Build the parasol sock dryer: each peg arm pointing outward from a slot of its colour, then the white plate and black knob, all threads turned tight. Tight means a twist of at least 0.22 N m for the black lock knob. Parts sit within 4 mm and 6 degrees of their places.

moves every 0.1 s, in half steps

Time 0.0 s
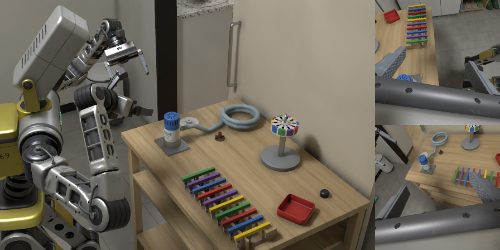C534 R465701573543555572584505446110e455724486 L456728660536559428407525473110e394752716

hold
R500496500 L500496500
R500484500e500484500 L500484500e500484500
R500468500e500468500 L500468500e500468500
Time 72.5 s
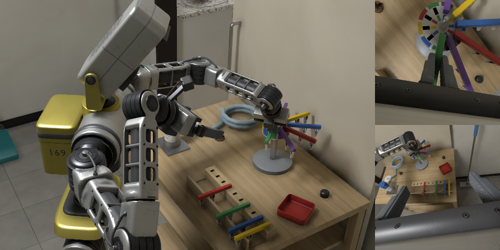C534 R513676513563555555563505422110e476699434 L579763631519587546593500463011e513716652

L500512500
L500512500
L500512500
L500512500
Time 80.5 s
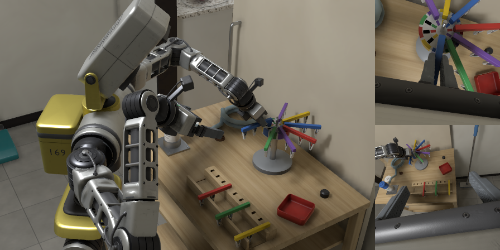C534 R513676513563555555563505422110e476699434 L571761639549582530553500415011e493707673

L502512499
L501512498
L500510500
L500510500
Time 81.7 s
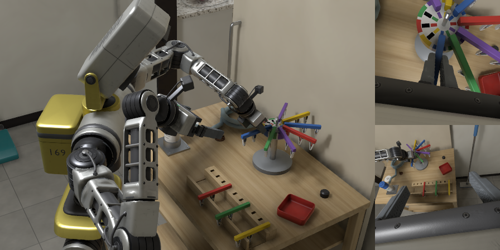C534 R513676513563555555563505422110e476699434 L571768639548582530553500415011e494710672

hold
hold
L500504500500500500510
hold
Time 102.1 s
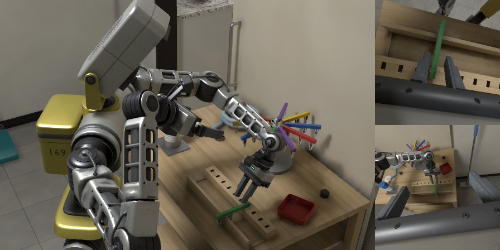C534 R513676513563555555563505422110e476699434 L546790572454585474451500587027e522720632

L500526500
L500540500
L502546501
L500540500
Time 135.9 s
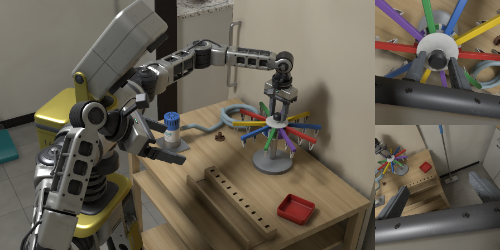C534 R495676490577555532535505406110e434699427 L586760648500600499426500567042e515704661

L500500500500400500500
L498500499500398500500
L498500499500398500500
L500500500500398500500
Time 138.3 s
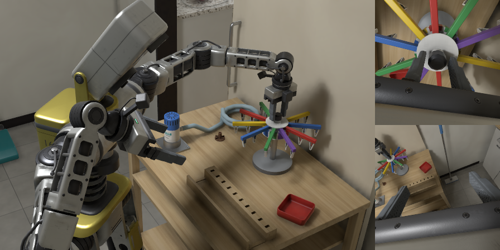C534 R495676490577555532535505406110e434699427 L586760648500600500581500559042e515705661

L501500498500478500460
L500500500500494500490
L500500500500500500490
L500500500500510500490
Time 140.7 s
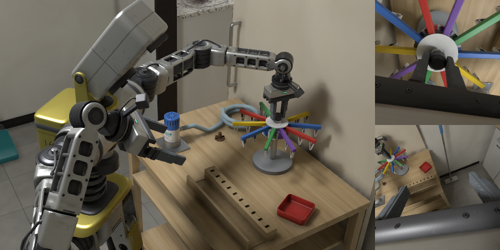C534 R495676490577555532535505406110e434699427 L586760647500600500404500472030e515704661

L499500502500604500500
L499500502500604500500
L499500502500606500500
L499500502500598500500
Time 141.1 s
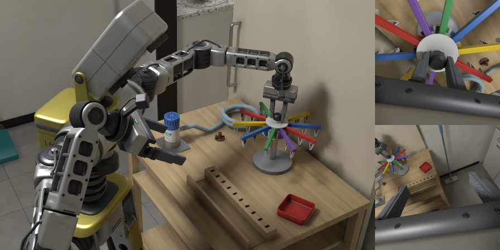C534 R495676490577555532535505406110e434699427 L586760647500600500413500548030e515705661

L499500502500574500500
L501500502500548500500
L501500502500522500500
L501500502500506500500
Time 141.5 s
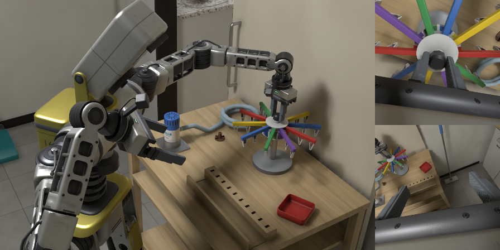C534 R495676490577555532535505406110e434699427 L586760647500600500438500578030e515705661

hold
hold
L501500502500498500512
hold
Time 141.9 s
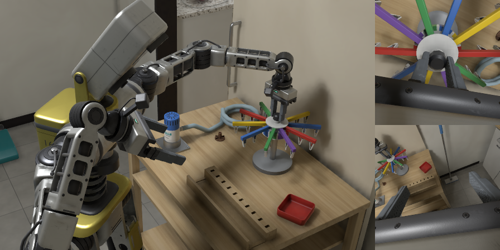C534 R495676490577555532535505406110e434699427 L586760647500600500438500579030e515705661

hold
L501500498500500500500
L499500498500492500500
L500500500500470500500
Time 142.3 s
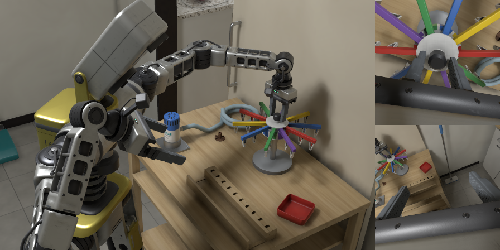C534 R495676490577555532535505406110e434699427 L586760647500600500436500577042e515705661

L500500500500444500500
L500500500500420500500
L500500500500404500500
L500500500500398500500e501492502
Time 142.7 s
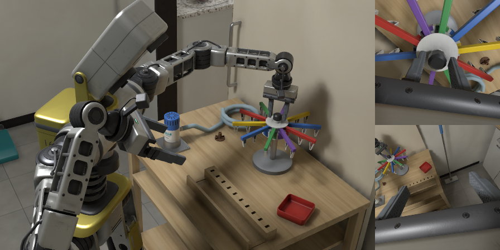C534 R495676490577555532535505406110e434699427 L586760648500600500405500532042e515705661

L500500500500398500500
L500498500500398500500
L498500499500398500500
L500500500500398500500
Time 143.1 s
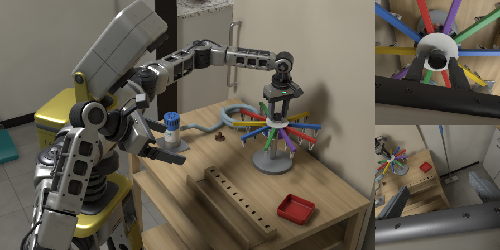C534 R495676490577555532535505406110e434699427 L585760648500600500410500457042e515704661

L500500500500398500500
L501500498500398500500
L501500498500398500500
L500502500500398500500
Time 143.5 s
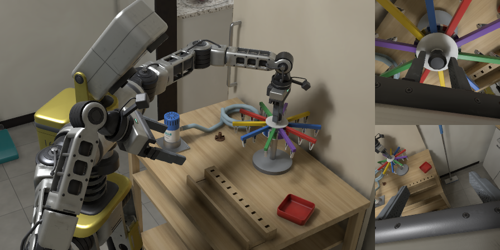C534 R495676490577555532535505406110e434699427 L586760647500600500465500406042e515704661

L500502500500398500500
L500500500500398500500
L500498500502398501500
L500500500502398501500
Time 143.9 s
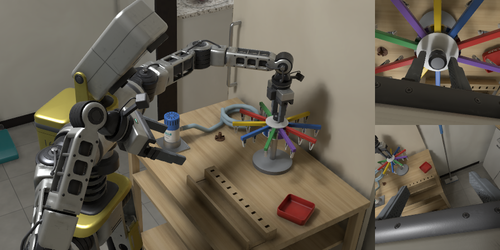C534 R495676490577555532535505406110e434699427 L586760647500600500540500408042e515705661

L500500500500400500500
L500500500498400499500
L500500500500398500500e499494502
L500500500500398500500
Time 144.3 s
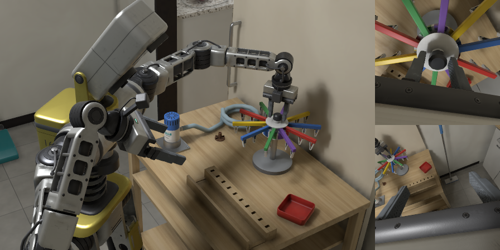C534 R495676490577555532535505406110e434699427 L586761647500600500592500461042e515705661

L500498500500398500500
L500500500500398500500
L500500500500398500500
L500502500500398500500
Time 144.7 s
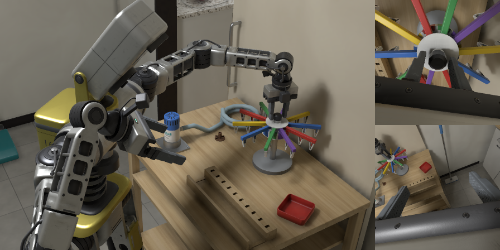C534 R495676490577555532535505406110e434699427 L586760647500600500593500536042e515705661

L500500500500406500500
L500500500500428500500
L500500500500454500460
L500500500500478500460
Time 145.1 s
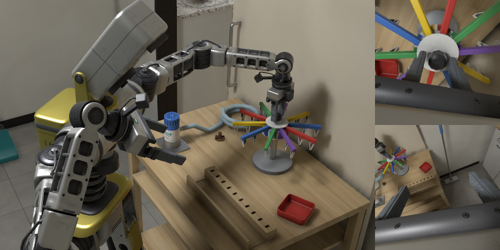C534 R495676490577555532535505406110e434699427 L586760647500600500560500580034e515705661

L500500500500494500466
hold
L500500500500510500500
L500500500500532500500
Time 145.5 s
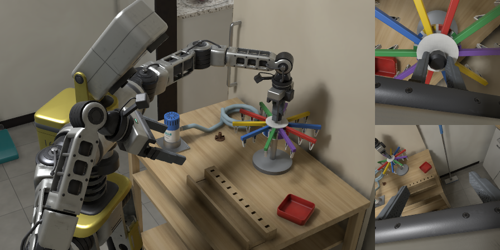C534 R495676490577555532535505406110e434699427 L586760647500600500560500580030e515705661

L500500500500558500500
L500500500500584500500
L500500500500598500500
L500500500500604500500
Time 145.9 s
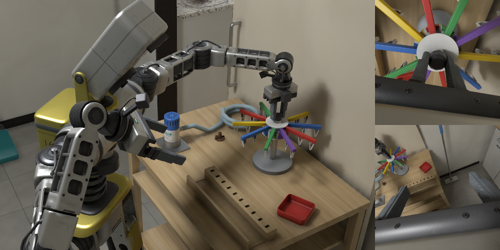C534 R495676490577555532535505406110e434699427 L586760647500600500594500534030e515705661

L500500500500606500500
L498500499500606500500e501494502
L498500499500606500500
L498500499500606500500
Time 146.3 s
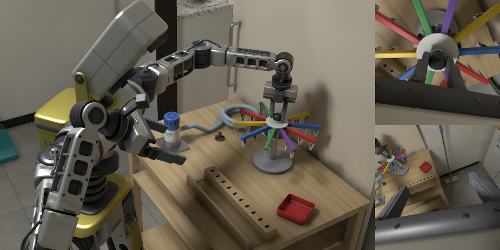C534 R495676490577555532535505406110e434699427 L586761647500600500590500457030e515704661

L498500499500606500500
L498500499500606500500
L498500499500606500500
L498500499500606500500
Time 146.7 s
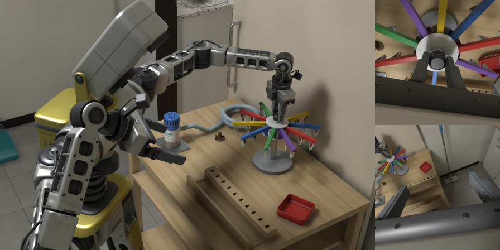C534 R495676490577555532535505406110e434699427 L586761647500600500532500405030e515705661

L498500499500606500500
L498500499500606500500
L498500499500606500500
L498500499500606500500
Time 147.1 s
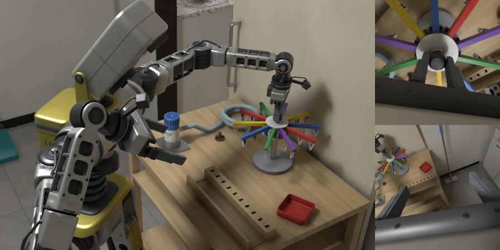C534 R495676490577555532535505406110e434699427 L586761647500600500455500411030e515705661

L498500499500606500500
L498500499500606500500e499496502
L500500500500606500500
L500500500500606500500
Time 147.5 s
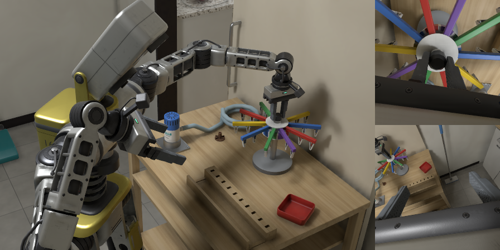C534 R495676490577555532535505406110e434699427 L586761647500600500405500470030e515705661

L500500500500606500500
L500500500500606500500
L500500500500596500500
L500500500500574500500
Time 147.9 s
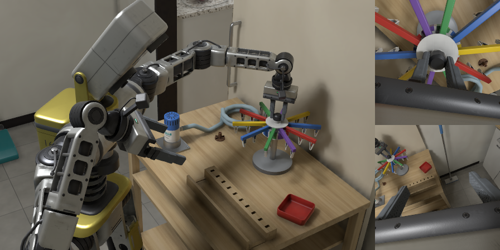C534 R495676490577555532535505406110e434699427 L586761647500600500410500544030e515705661

L500500500500548500500
L500500500500522500500
L500500500500506500500
hold
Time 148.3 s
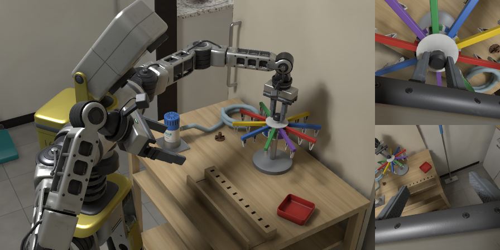C534 R495676490577555532535505406110e434699427 L586761647500600500422500563030e515705661

hold
L500500500500500500512
hold
hold
hold
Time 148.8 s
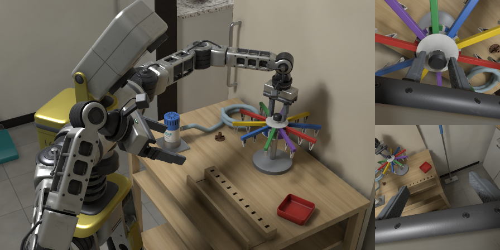C534 R495676490577555532535505406110e434699427 L586761647500600500422500563042e515705661

L500500500500492500500
L500500500500470500500
L500500500500444500500
L500500500500420500500
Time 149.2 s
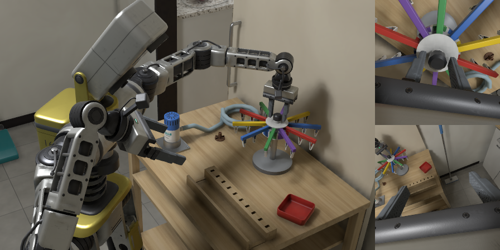C534 R495676490577555532535505406110e434699427 L586761647500600500410500544042e515705661

L500500500500404500500e497492503
L500500500500398500500
L500500500500398500500
L500500500500398500500
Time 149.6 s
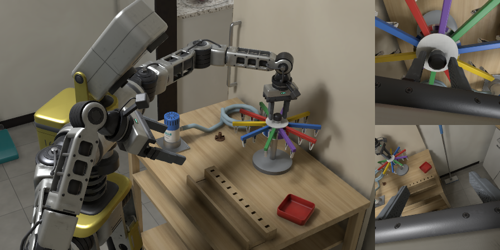C534 R495676490577555532535505406110e434699427 L586761647500600500404500472042e515704661

L500500500500398500500
L500500500500398500500
L500500500500398500500
L500500500500398500500
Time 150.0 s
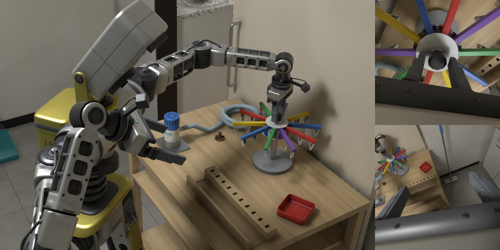C534 R495676490577555532535505406110e434699427 L586761647500600500451500413042e515704661

L500500500502398501500
L500500500502396501500
L500500500500396500500
L500500500500398500500
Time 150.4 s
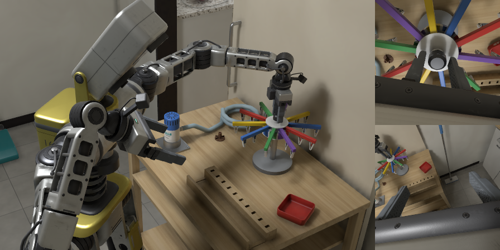C534 R495676490577555532535505406110e434699427 L586761647500600500526500403042e515705661

L499500502500398500500
L500500500500398500500
L500500500500398500500
L500500500500398500500
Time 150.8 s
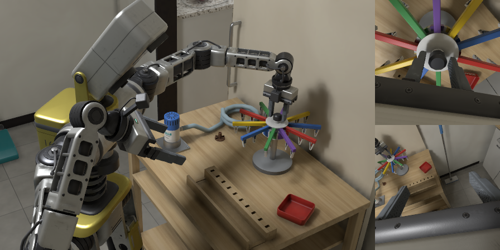C534 R495676490577555532535505406110e434699427 L586761647500600500586500448042e515705661

L500500500500398500500e501492502
L500500500500398500500
L500498500500398500500
L498500499500398500500
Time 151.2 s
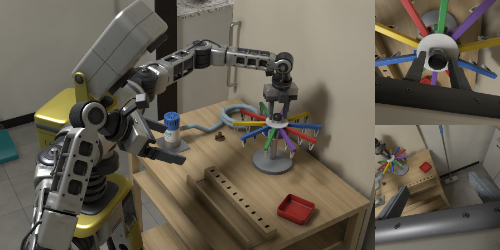C534 R495676490577555532535505406110e434699427 L586761647500600500597500522042e515704661

L500500500500406500500
L500500500500428500500
L501500498500454500460
L500500500500478500460
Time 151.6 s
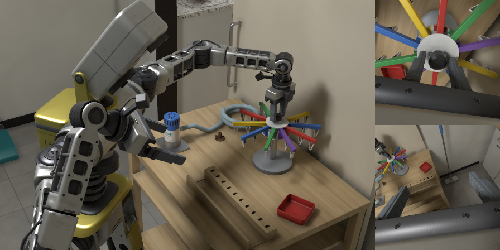C534 R495676490577555532535505406110e434699427 L586761647500600500571500570037e515704661

L500500500500494500463
hold
L500500500499510502500
L500500500499532502500
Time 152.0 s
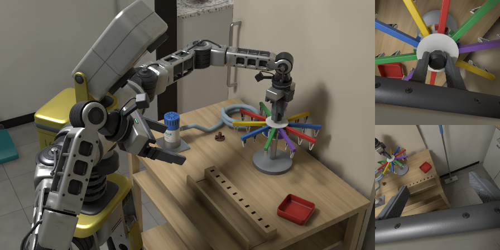C534 R495676490577555532535505406110e434699427 L586761647500600500571500570029e515704661

L500500500500558500500
L498500499500582500500
L498500499500598500500
L498500499500604500500
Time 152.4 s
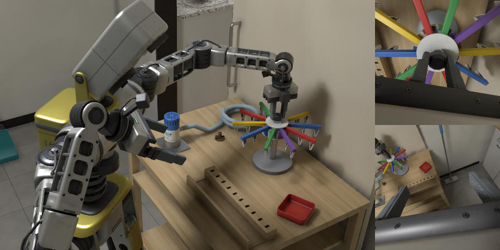C534 R495676490577555532535505406110e434699427 L586761647500600500598500520029e515705661

L498500499500606500500
L498502499500606500500
L498502499500606500500
L498502499500606500500
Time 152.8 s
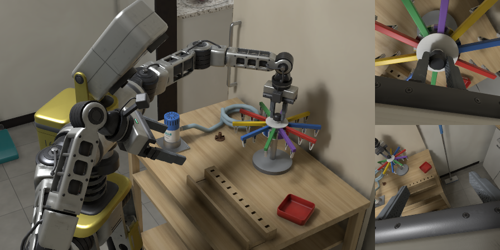C534 R495676490577555532535505406110e434699427 L586761647500600500583500445029e515705661

L498502499500606500500
L498500499500606500500
L498500499500606500500e499496502
L498500499500606500500
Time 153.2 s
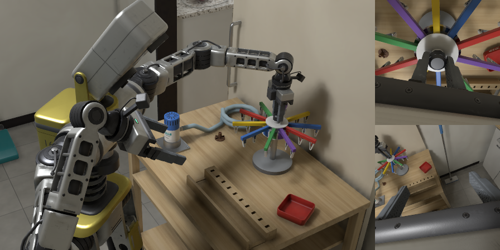C534 R495676490577555532535505406110e434699427 L586761647500600500519500402029e515705661

L498500499500606500500
L498500499500606500500
L498500499500606500500
L498502499500606500500
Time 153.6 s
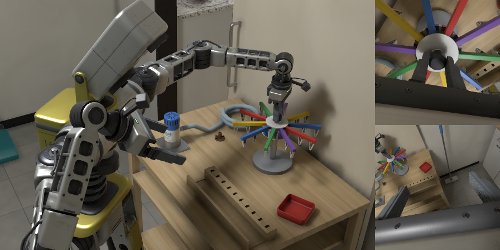C534 R495676490577555532535505406110e434699427 L586761647500600500443500418029e515705661

L498502499500606500500
L498502499500606500500
L498502499500606500500
L500500500500606500500e499492502
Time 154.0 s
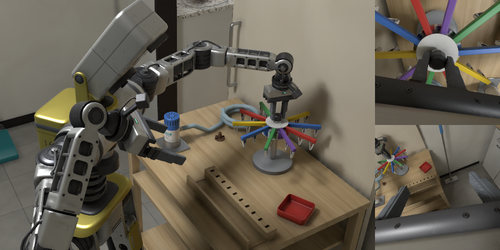C534 R495676490577555532535505406110e434699427 L586761647500600500401500483029e515705661

L500500500500606500500
L500500500500606500500
L500500500500598500500
L500500500500576500500
